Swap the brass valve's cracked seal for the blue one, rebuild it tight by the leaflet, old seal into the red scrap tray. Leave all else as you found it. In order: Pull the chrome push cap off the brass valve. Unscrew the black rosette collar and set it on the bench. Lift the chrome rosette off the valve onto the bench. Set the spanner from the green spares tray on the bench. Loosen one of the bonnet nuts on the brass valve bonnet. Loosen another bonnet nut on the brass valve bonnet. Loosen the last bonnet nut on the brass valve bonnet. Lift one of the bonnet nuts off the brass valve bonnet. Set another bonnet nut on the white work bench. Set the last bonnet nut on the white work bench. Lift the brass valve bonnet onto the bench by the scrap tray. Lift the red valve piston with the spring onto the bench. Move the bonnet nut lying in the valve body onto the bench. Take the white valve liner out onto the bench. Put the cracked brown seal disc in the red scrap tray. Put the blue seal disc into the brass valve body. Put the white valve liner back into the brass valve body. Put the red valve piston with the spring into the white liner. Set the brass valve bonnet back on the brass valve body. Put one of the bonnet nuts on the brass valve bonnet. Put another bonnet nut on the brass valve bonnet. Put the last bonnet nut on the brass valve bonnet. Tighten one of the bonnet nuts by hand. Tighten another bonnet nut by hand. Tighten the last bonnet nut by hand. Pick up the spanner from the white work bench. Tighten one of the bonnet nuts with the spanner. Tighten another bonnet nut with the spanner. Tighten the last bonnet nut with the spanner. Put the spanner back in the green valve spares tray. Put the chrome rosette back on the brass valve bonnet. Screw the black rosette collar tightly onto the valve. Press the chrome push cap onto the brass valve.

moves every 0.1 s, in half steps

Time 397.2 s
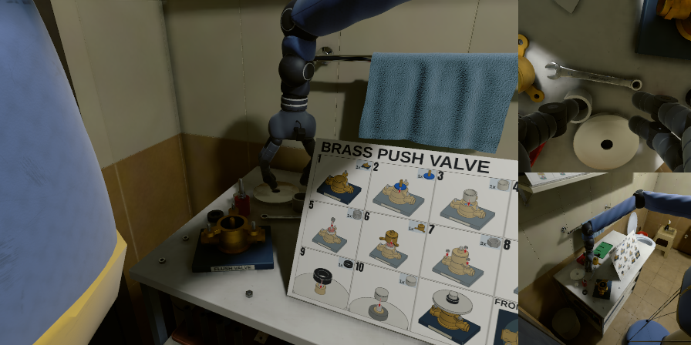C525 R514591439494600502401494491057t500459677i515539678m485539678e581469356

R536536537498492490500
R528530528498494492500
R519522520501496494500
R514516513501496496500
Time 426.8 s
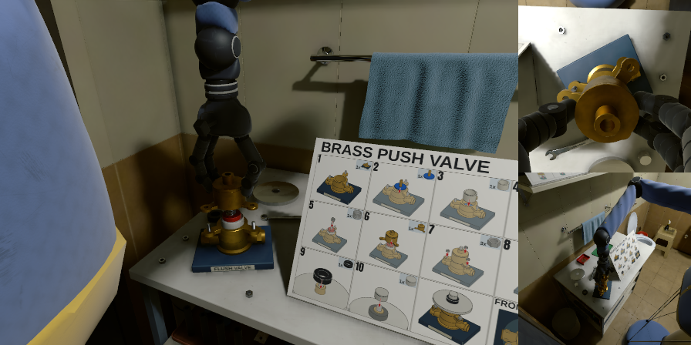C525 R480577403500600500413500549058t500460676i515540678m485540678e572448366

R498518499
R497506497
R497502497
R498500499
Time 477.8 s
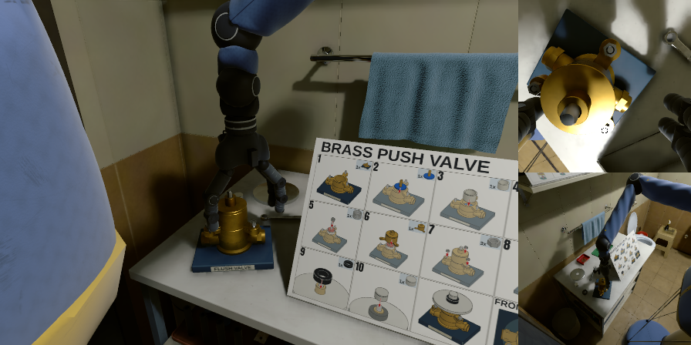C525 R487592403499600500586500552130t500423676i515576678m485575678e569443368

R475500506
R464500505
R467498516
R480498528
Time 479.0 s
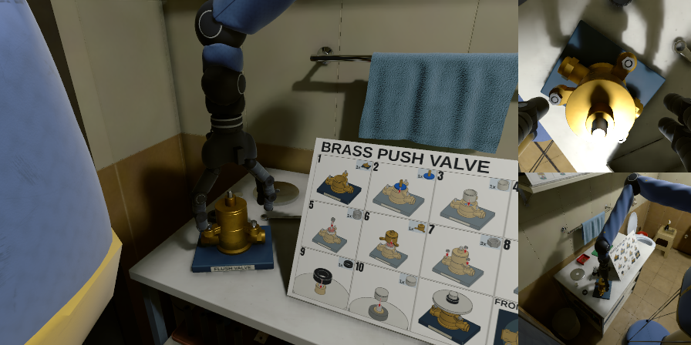C525 R483591402500600501586500551128t500425677i515576678m485575678e565443371

R546508501
R506506509t500499500
R475502506
R464498503
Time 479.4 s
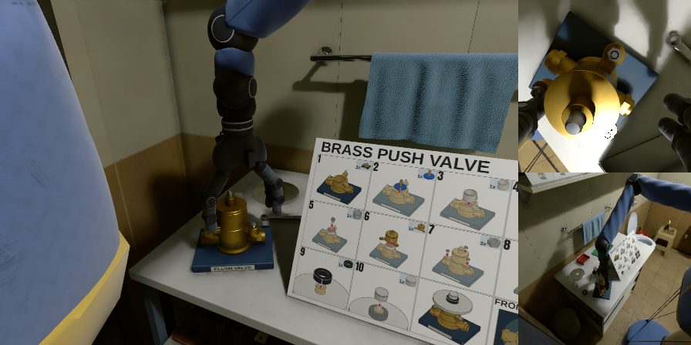C525 R485593403500600500585500552128t500425677i515576678m485575678e567443369

R466496514t500498499
R477496530
R499498531
R518500524t500504501
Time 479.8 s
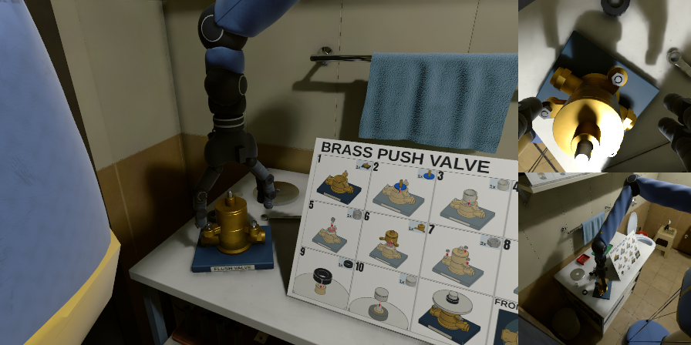C525 R482592408499600500585501552135t500417675i515576678m485575678e563444372

R513496521t500506501
R499494513t500509502
R475490475t500507502
R467486442t500501501
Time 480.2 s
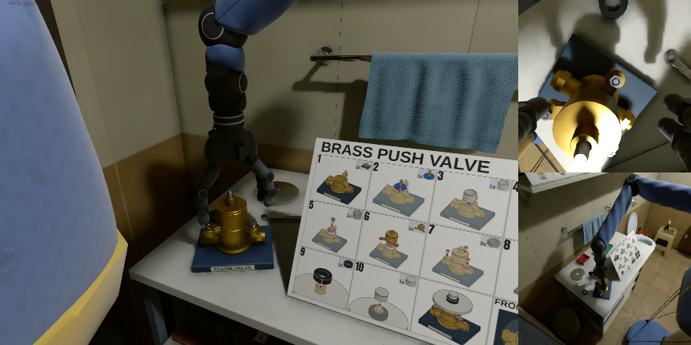C525 R480591406499600500586501551127t500425677i515576678m485575678e563443372

R511496452t500498500
R555508480
R546510501
R506506509
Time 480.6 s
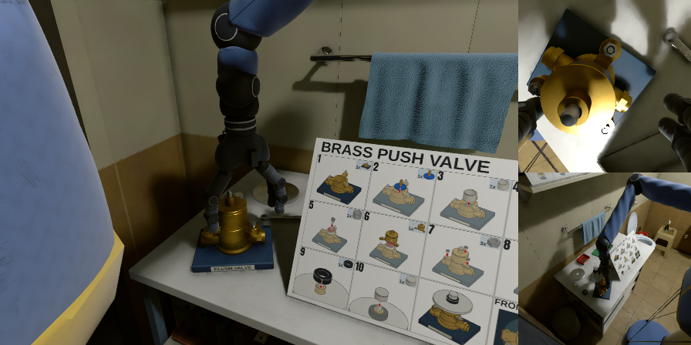C525 R487592403499600500586500551130t500423677i515576678m485575678e569444368

R475502506
R464498503
R466498514
R479498530t500499500e478500518
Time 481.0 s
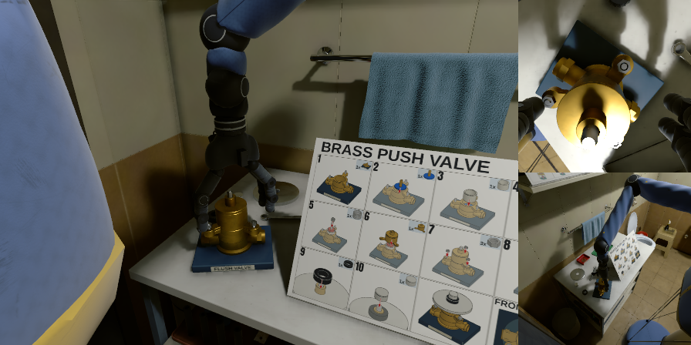C525 R481593405500600500585500553133t500420676i515576678m485575678e565445370

R499498531
R517498527t500504501
R513498521t500506501
R499494515t500509502
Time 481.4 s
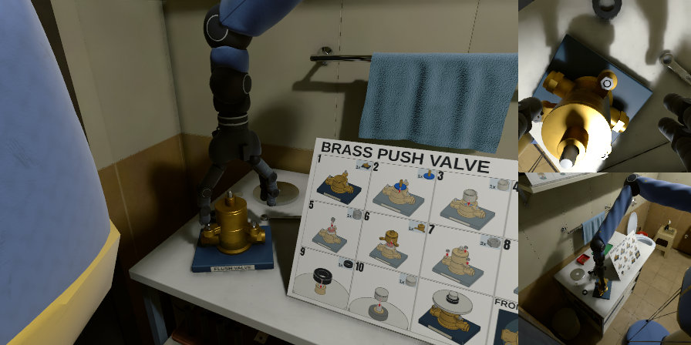C525 R483592410499600500586501551132t500421676i515576678m485575678e564444371

R476490479t500508501
R464486445t500502500
R472488453t500499500
R487494479t500498500
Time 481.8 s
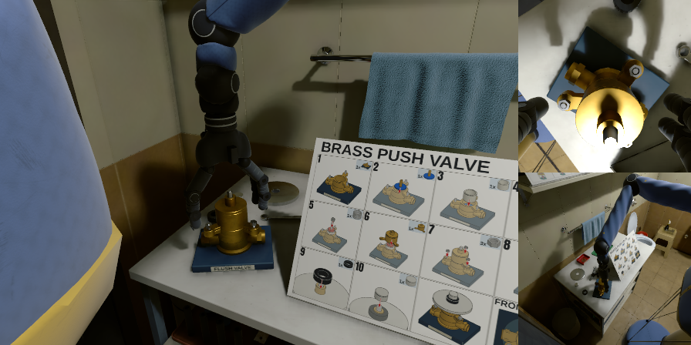C525 R478590403500600501586500551128t500424677i515576678m485575678e562443372

Rt500498500
hold
hold
hold
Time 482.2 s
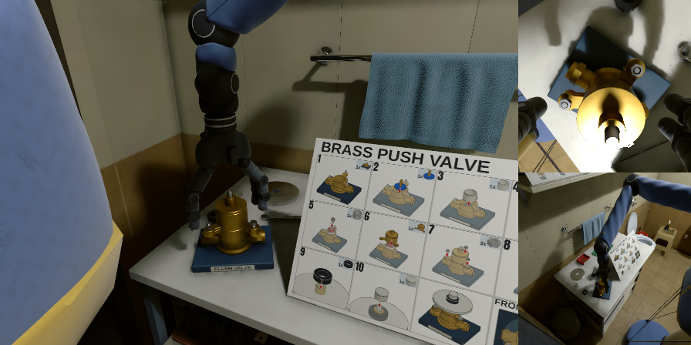C525 R478591403500600500586500551130t500423677i515576678m485575678e562443372

R536504497
R569510495
R548510501
R504506507
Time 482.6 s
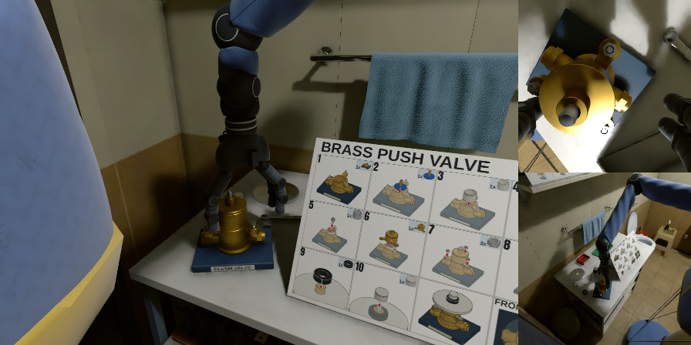C525 R487593403499600500586500552130t500423677i515576678m485575678e569443368

R475500506
R464498503
R466498514
R479498530
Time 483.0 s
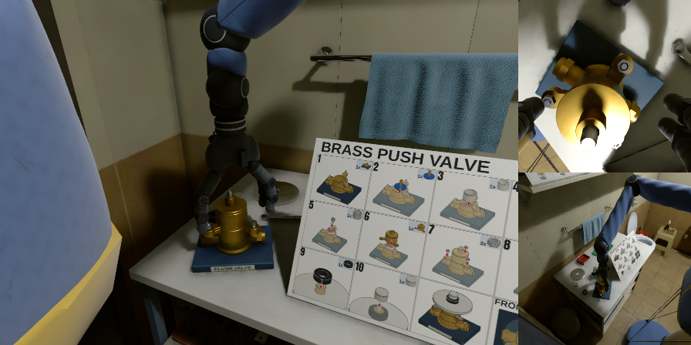C525 R481593405499600500585501553133t500420676i515576678m485575678e565445371

R501498531
R516498525t500505501
R513496521
R497492513t500509502
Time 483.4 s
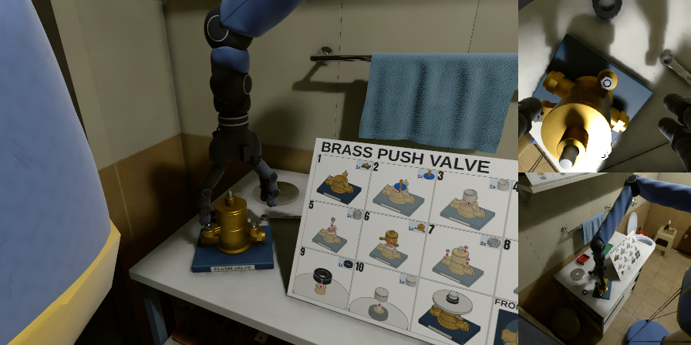C525 R483592410499600500586501551132t500421676i515576678m485575678e564444371

R476490477t500509502e488492511
R469488442t500504501
R511496452t500499500
R555508480
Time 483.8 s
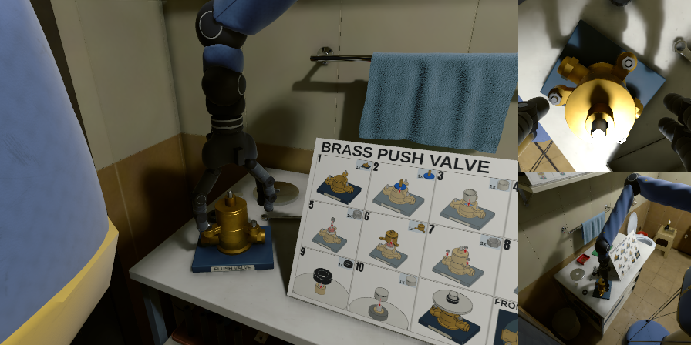C525 R483591402500600501586500551128t500425677i515576678m485575678e565443371

R546510501t500498499
R506506509t500499500
R475500506
R464498503t500499500
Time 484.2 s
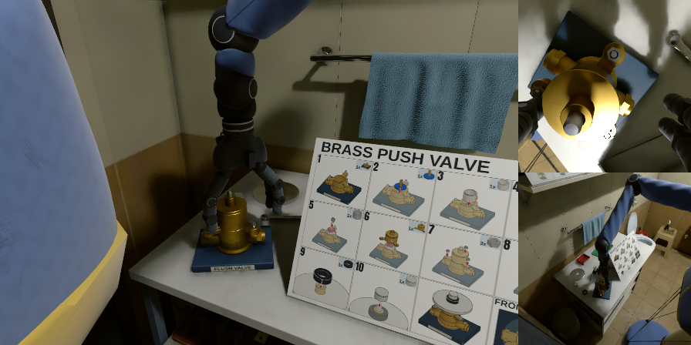C525 R485593403500600500585500552127t500426677i515576678m485575678e567444369

R465496515
R475496531t500498499
R500498533
R519498526t500503501
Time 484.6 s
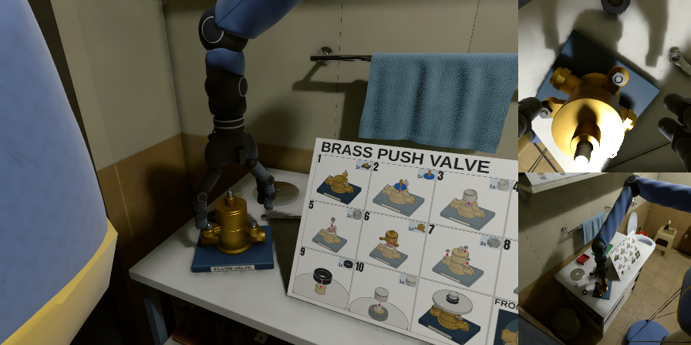C525 R482593408500600500585501552136t500417675i515576678m485575678e563445372

R513494521t500506502
R497492513t500509502
R476490477t500508502
R470488444
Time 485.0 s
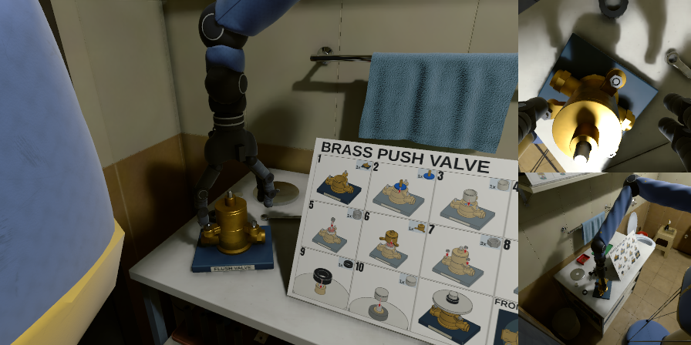C525 R480591406499600500586500551128t500425677i515576678m485575678e563444372

R511496452t500500501
R555508480t500498500e544498471
R544510502
R506506509t500499499
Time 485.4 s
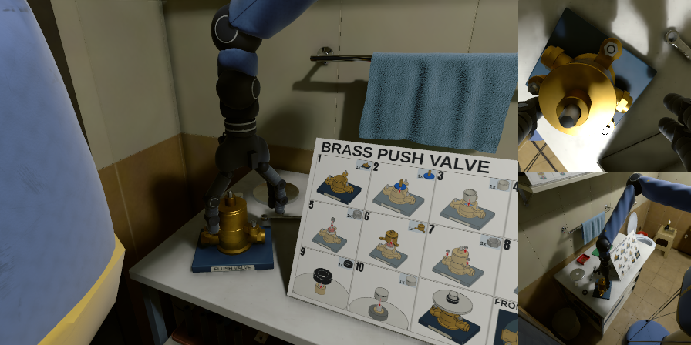C525 R487593403500600500586500552129t500423677i515576678m485575678e569444368

R475498508
R464498503
R465498515
R477498530t500499500
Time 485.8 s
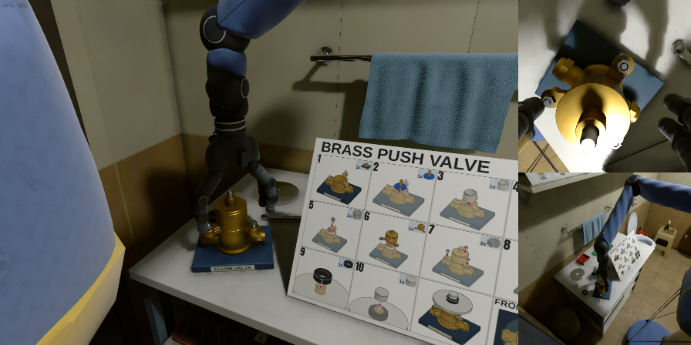C525 R481593405500600500585500553133t500420676i515576678m485575678e564444371

R499500531
R518500524
R513496521t500506501
R497494513t500508502
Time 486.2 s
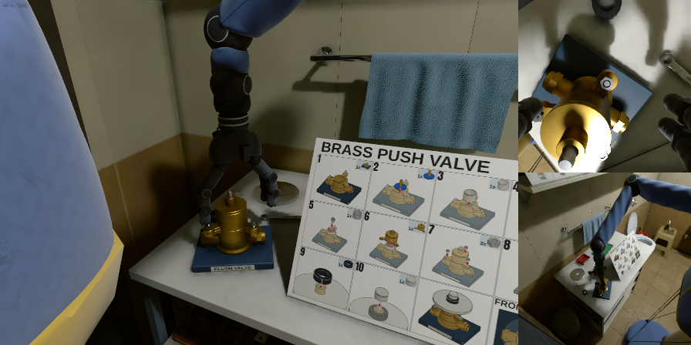C525 R483592410499600500586501551132t500421676i515576678m485575678e564444371

R476490477t500508502
R464486445t500501501
R474490453t500499500
R487496479
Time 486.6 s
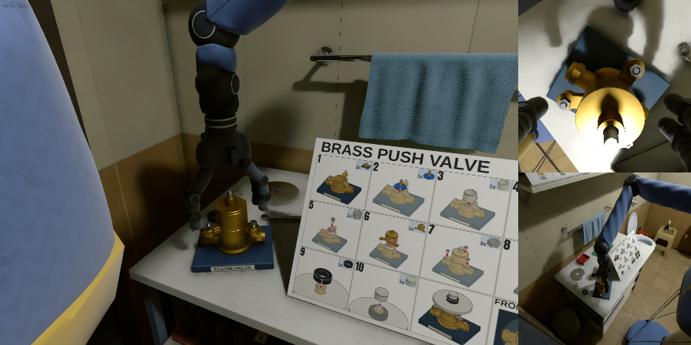C525 R478591402500600501586500551129t500424677i515576678m485575678e563444372

hold
R498498500t500499500
hold
hold
